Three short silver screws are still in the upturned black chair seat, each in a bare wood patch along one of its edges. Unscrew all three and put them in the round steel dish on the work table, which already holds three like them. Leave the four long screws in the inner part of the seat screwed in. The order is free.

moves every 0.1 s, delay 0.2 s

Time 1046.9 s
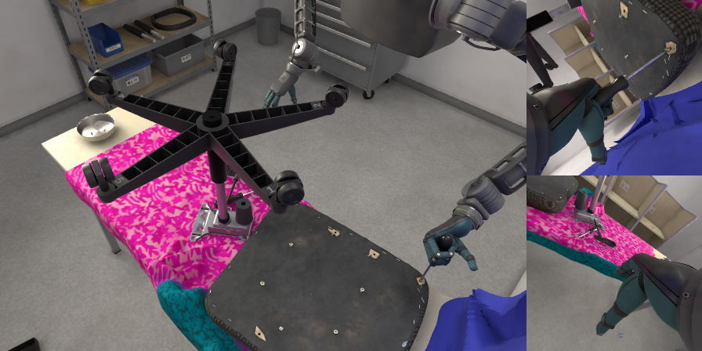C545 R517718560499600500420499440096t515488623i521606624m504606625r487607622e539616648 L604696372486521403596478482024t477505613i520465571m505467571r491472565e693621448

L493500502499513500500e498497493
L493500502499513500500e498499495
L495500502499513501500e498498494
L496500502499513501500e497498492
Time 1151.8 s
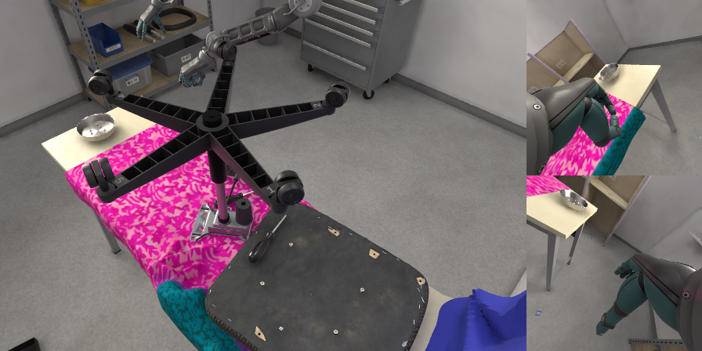C545 R364718708499600500421500439096t515488623i521606624m504606625r487607622e385616794 L426717595491600497596509528000t518465606i519446608m507456567r490459560e535630587

B504473500
B504478500
B503483500
B501488500
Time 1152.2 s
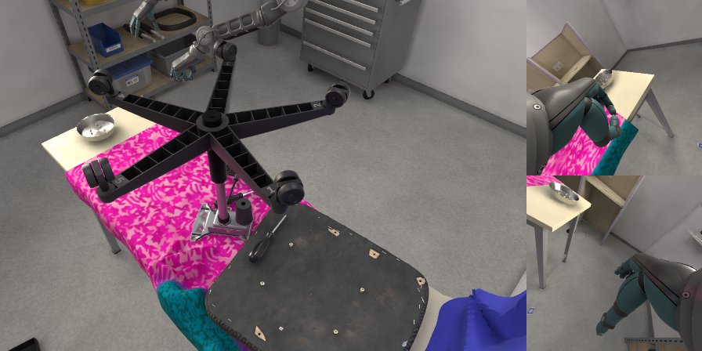C545 R354718717499600500421499439096t515488623i521606624m504606625r487607622e375616804 L417717604491600497596509528000t518465606i519446608m507456567r490459560e524630597

B500493500
hold
hold
hold
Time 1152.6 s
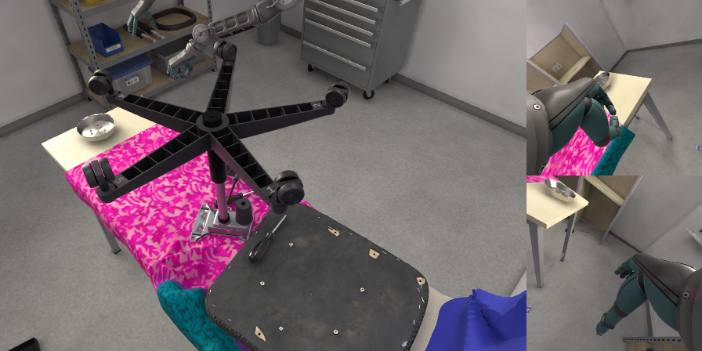C545 R351718720499600500421500439096t515488623i521606624m504606625r487607622e371616808 L414717607492600497596509528000t518465606i519446608m507456567r490459560e520630601

hold
hold
hold
hold
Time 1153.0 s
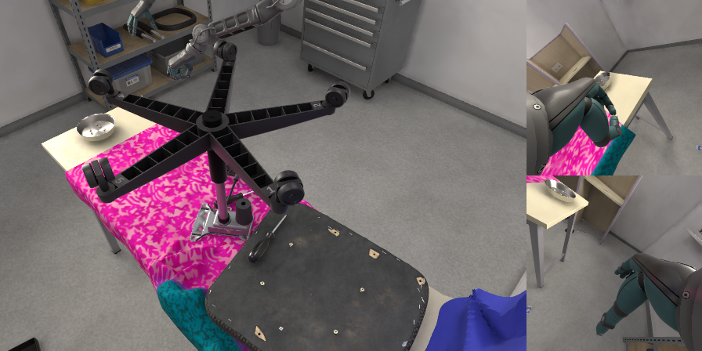C545 R351718720499600500421500439096t515488623i521606624m504606625r487607622e371616808 L414717607491600497596509528000t518465606i519446608m507456567r490459560e520630601

L488502494
L475504487
L465505481
L462506479
L460507479
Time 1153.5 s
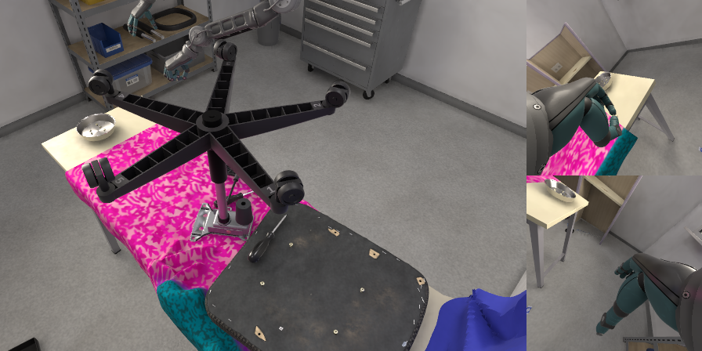C545 R351719720499600500421500439096t515488623i521606624m504606625r487607622e371616808 L410718605491600497596509528000t518465606i519446608m507456567r490459560e517633599

L459507478
L459507479
L459506479500501500500
L459506479
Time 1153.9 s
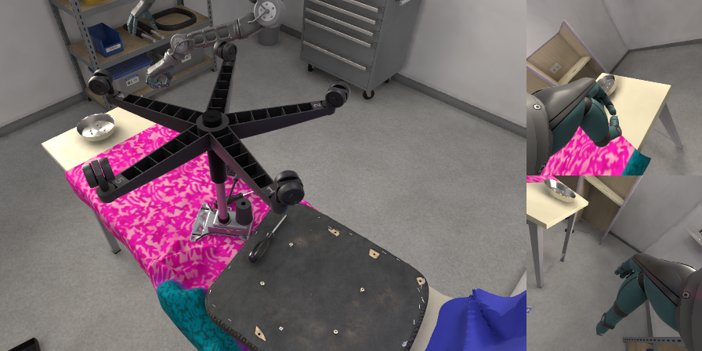C545 R351718720499600500421499439096t515488623i521606624m504606625r487607622e371616808 L392721595492600497596509528000t518465606i519446608m507456567r490459560e504644594

L459507478
L460508478
L461508477
L462509476i501503498
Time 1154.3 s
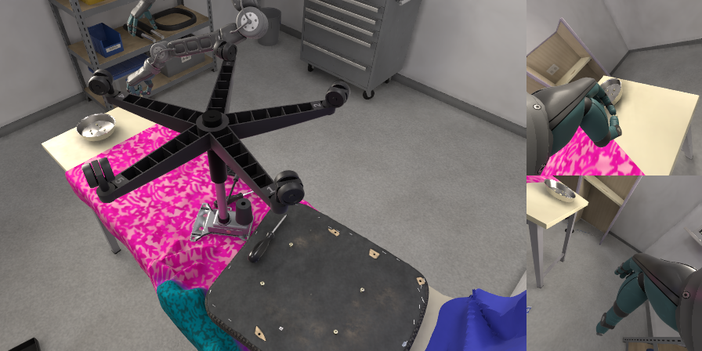C545 R351718720499600500421499439096t515488623i521606624m504606625r487607622e371616808 L374725586492600498596509527000t518465606i519446608m507456567r490459560e488651590

L463511475t500499500
L464513475i501504497r500500499e459503493
L466514475t500497499i500505497m500500499e460501493
L473512478m500500498r500499498e466500496
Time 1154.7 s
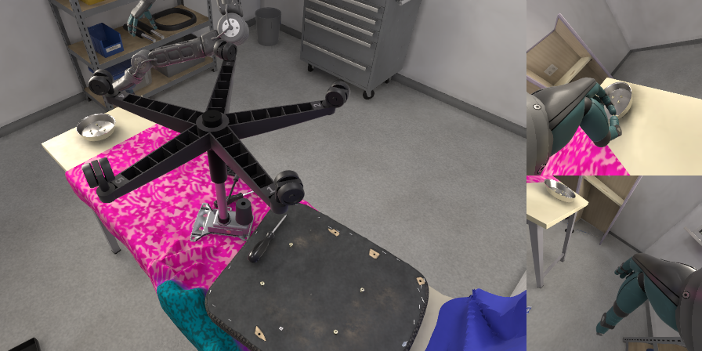C545 R351718720499600500421499439096t515488623i521606624m504606625r487607622e371616808 L358729576492600498596508527000t518465606i519446608m507456567r490459560e471655587

L481508485e476499499
L490504493i501505498e487499500
Lm500500499r500500499
hold
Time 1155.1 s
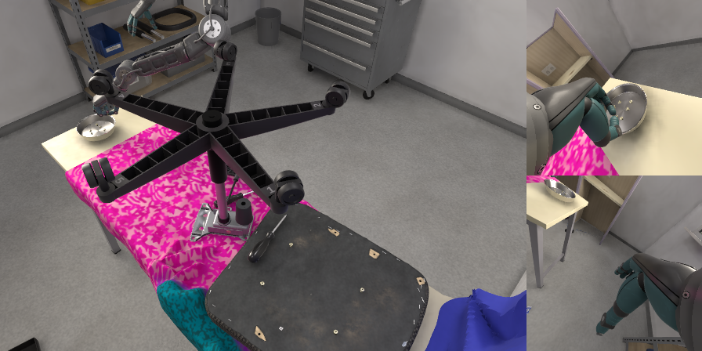C545 R351718720499600500421499439096t515488623i521606624m504606625r487607622e371616808 L346734567492600498596508527000t517465606i519447608m507456566r490458558e456655585

hold
hold
L487510487
L475521476500499500500
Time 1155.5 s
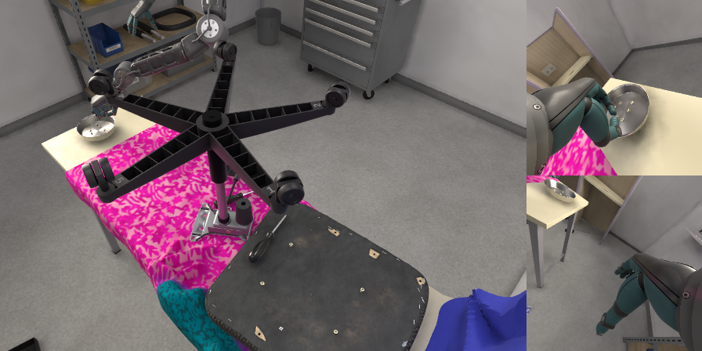C545 R351718720499600500421500439096t515488623i521606624m504606625r487607622e371616808 L345735567492600498596508527000t517465606i519447608m507456565r490458557e455655585

L474530477500499501500
L485536486
L496526493
hold
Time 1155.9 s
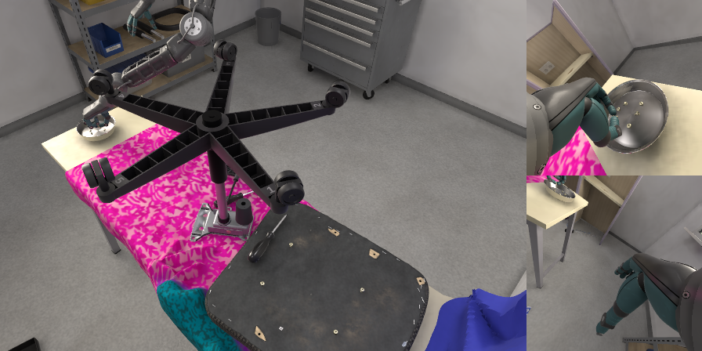C545 R351718720499600500421499439096t515488623i521606624m504606625r487607622e371616808 L337745559491600498596509527000t517465606i519447608m507456565r490458557e441654585

L500501498
hold
hold
hold
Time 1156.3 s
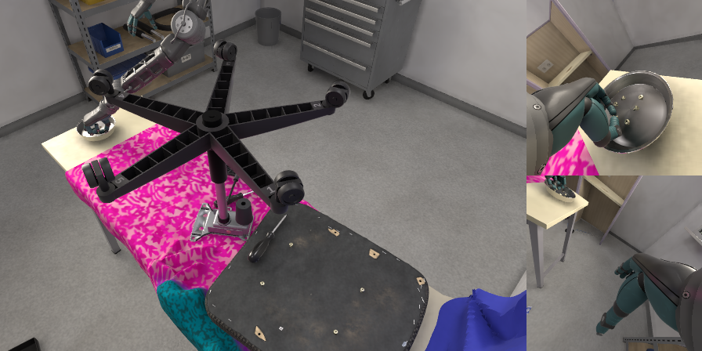C545 R351718720499600500421500439096t515488623i521606624m504606625r487607622e371616808 L336750558491600498596509527000t517465606i519447608m507456565r490458557e434653587

L500501500
L500502500
L500503500
L500503499
L500503500
